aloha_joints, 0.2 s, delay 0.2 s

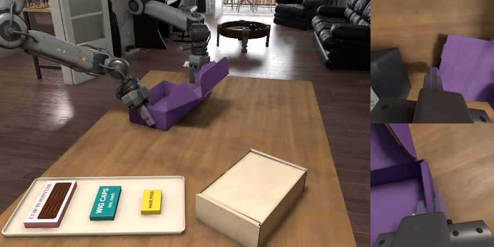R joints -6 31 -68 97 38 -45 41, 297 -122 28, 57 4 -82, -1 -100 -6, 13. L joints -21 12 5 100 -51 -74 50, 272 281 39, 0 0 -100, 0 -100 0, 0. Torso joints 646. Base. Camera 902 -964 552, -43 77 -46, 87 49 -1
[-0.365, 0.203, 0.088, 1.746, -0.897, -1.292, 0.870, 0.00, -0.105, 0.537, -1.182, 1.690, 0.666, -0.779, 0.714, 0.14, 0.646, 0.000, 0.000, 0.000]

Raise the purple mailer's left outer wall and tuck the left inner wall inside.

[-0.371, 0.137, 0.108, 1.810, -0.939, -1.367, 0.881, 0.00, -0.118, 0.559, -1.164, 1.684, 0.615, -0.713, 0.780, 0.00, 0.646, 0.000, 0.000, 0.000]
